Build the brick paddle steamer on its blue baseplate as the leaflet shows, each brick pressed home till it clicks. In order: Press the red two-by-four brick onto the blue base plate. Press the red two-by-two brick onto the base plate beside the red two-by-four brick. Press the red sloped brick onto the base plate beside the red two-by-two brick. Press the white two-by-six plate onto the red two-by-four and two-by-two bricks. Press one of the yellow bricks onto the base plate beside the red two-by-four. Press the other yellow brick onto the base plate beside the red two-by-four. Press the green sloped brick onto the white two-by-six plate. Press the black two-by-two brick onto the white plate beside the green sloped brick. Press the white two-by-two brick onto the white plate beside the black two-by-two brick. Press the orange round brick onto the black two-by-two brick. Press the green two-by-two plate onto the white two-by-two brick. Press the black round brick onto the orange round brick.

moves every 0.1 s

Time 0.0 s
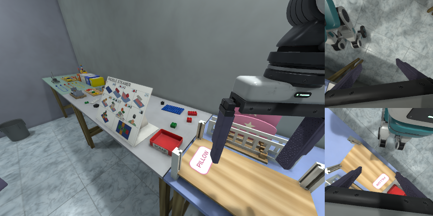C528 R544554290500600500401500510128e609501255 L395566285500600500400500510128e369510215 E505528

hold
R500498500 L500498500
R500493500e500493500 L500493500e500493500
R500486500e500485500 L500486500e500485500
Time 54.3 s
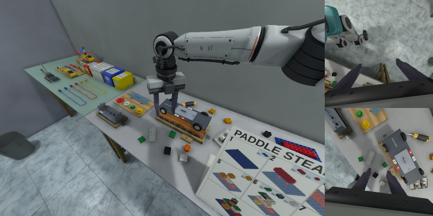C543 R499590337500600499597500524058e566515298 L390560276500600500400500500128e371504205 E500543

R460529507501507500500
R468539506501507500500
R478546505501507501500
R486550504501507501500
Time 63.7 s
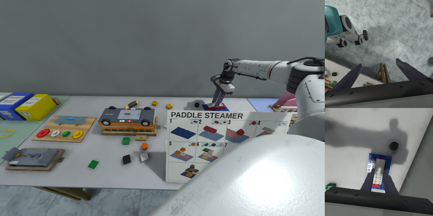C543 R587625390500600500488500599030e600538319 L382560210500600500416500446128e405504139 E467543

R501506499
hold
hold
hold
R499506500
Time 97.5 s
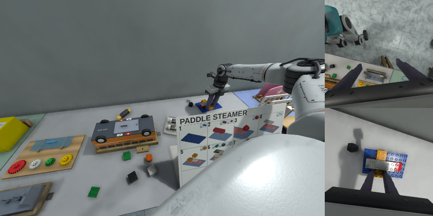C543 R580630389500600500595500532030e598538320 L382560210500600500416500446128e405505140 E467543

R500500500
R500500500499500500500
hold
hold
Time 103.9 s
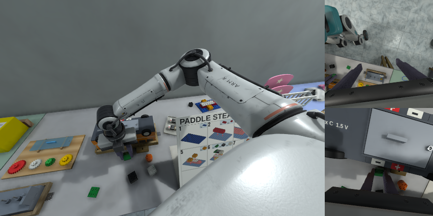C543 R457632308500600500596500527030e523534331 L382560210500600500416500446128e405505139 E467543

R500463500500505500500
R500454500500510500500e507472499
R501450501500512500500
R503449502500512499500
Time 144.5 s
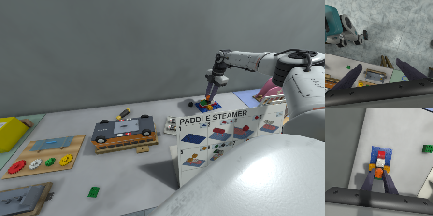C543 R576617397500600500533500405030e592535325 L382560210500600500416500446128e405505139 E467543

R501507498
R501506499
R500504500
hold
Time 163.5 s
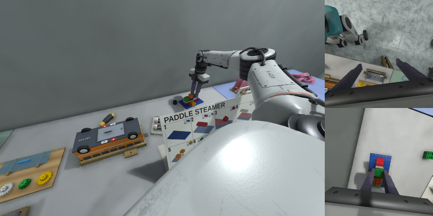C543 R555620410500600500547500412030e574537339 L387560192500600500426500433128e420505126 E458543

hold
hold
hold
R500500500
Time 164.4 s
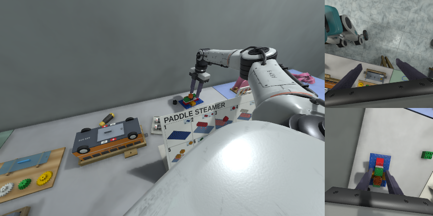C543 R555619410500600500547500412047e574536339 L387560192500600500426500433128e420505126 E458543

R487473498500502500500
R476475495500503500500e497487501
R465488493500504500500e491489503
R457503492500504500500
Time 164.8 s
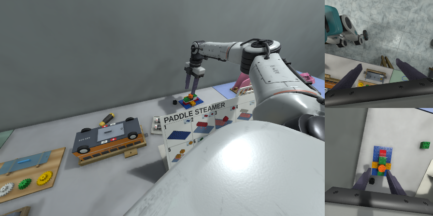C543 R543609408500600500542500409057e573531339 L387560192500600500426500433128e420505126 E458543

R456513492499504500500
R458519492499504500500
R463522493500504500500
R471523494500504500500
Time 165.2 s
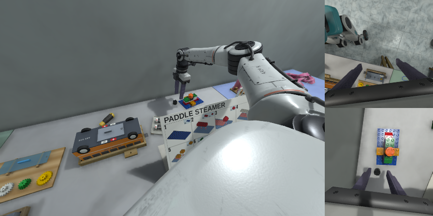C543 R526618405500600499537499407057e564533342 L387560192500600500426500433128e420505126 E458543

R482520496500503501500
R492515499500502501500
R498508500
hold
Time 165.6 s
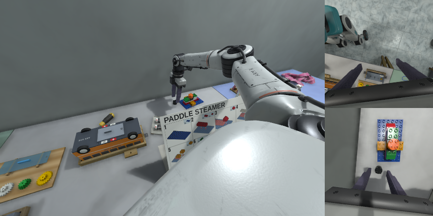C543 R522623404500600499534499406057e560536343 L387560192500600500426500433128e420505126 E458543

hold
R500509500501501500500
R499518500
R499520500501501499500
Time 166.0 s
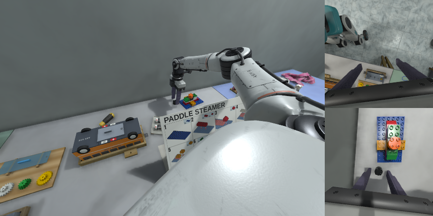C543 R522628404500600500533500406057e559537343 L387560192500600500426500433128e420505126 E458543

R499516500
R500510500
hold
hold
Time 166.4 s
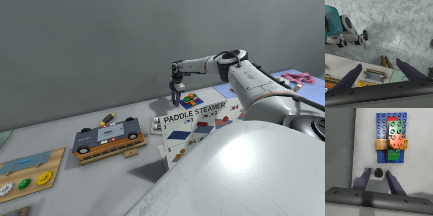C543 R522632404501600500533500406057e558539343 L387560192500600500426500433128e420505126 E458543

R500499500500500501460
R500500500500500500460
R500500500500500500460
hold
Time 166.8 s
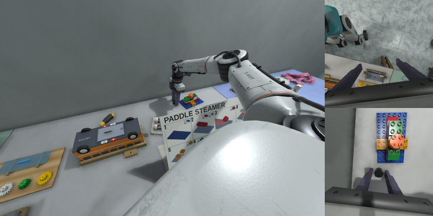C543 R522632404500600500533500405034e558539343 L387560192500600500426500433128e420505126 E458543

R500500500500500500460
R500500500500500500490
R500500500500500500490
R500500500500500500490
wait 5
R500489500
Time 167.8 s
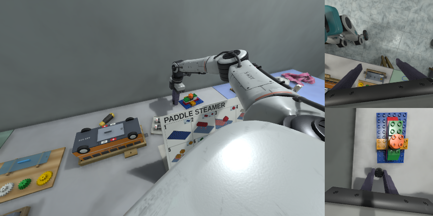C543 R522631404500600500533500406030e558539343 L387560192500600500426500433128e420505126 E458543

R502476500
R512465501500498500500
R523460502499495500500
R534463503499494500500
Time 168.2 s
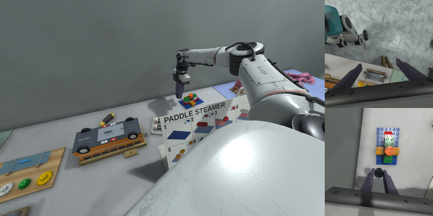C543 R529616405500600500537500407030e565533342 L387560192500600500426500433128e420505126 E458543

R542471503500495500500
R544481503500495500500
R540491503499494500500
R526502503499495499500
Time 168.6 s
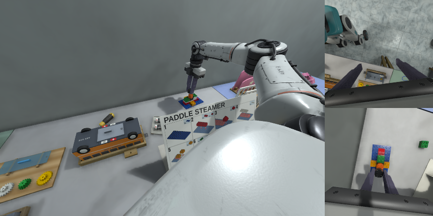C543 R547609406499600500545500411030e576532338 L387560192500600500426500433128e420505126 E458543

R512509502500496499500
R504508501
hold
hold
hold
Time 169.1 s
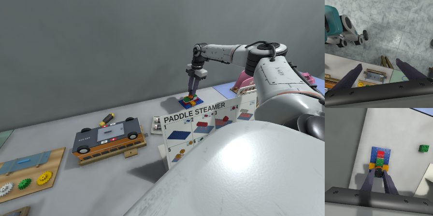C543 R548611406500600500547500412030e577533338 L387560192500600500426500433128e420505126 E458543

R500502500
R499504500500500501500
R499506500
R500506500
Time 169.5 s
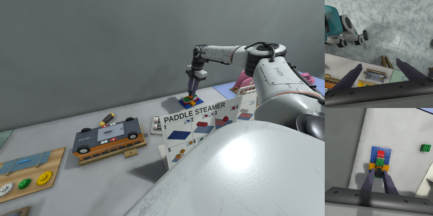C543 R548613406499600500547500412030e577533338 L387560192500600500426500433128e420505126 E458543

hold
R500501500
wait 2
R500505500
R500509500e498498500
R500513500e497499501
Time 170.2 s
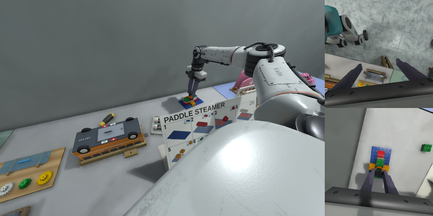C543 R548614407499600501547501412030e576533338 L387560192500600500426500433128e420505126 E458543

R500514500e497503502
R500514500
R500513500
R500508500
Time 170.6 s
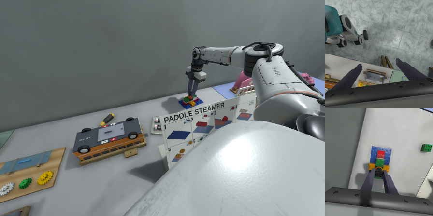C543 R548615407500600501547501412030e576533339 L387561192500600500426500433128e420505127 E458543

R500503500
R500502500
R500501500
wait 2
R500500500500500500518
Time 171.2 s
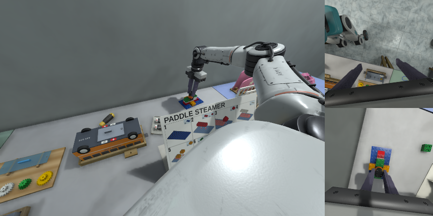C543 R548614406500600500547500412030e576533338 L387560192500600500426500433128e420505126 E458543

hold
R500499500
hold
hold
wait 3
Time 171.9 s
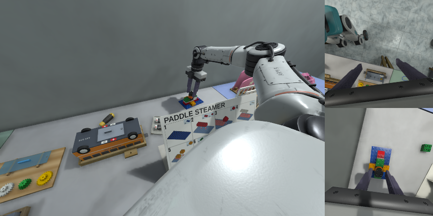C543 R548614406500600500547500412048e576533338 L387560192500600500426500433128e420505126 E458543

R500490500500500500532
R499479499
R496471491
R492469482
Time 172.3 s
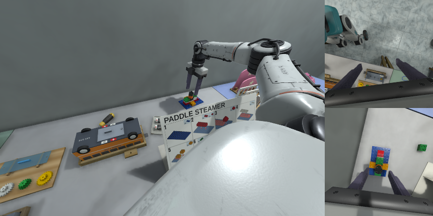C543 R547606405500600500547500412080e579530337 L387560192500600500426500433128e420505126 E458543

R489471475
R487475470
R486478468
R485480467
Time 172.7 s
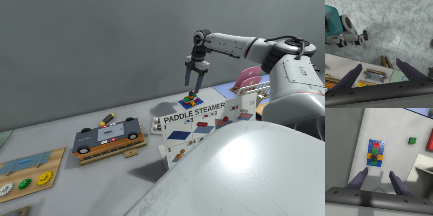C543 R542595392500600501547501412080e587529332 L387560192500600500426500433128e420505126 E458543

R486482469
R488485473
R491489480
R494493487
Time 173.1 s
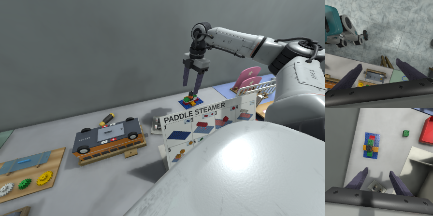C543 R537588381500600501547501412080e591530329 L387560192500600500426500433128e420505126 E458543

R497497493
hold
hold
hold
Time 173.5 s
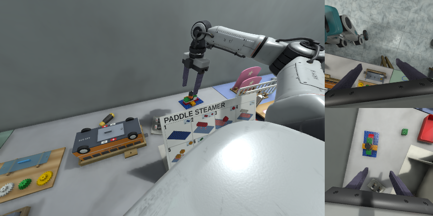C543 R536587379500600500547500412080e591530329 L387560192500600500426500433128e420505126 E458543

hold
hold
hold
hold
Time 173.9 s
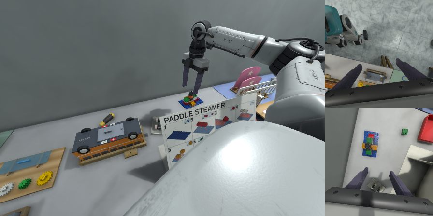C543 R536587379500600500547500412080e591530329 L387560192500600500426500433128e420505126 E458543

hold
hold
hold
hold
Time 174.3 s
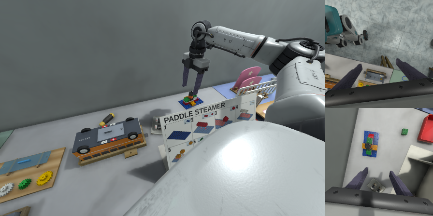C543 R536587379500600500547500412080e591530329 L387560192500600500426500433128e420505126 E458543

done
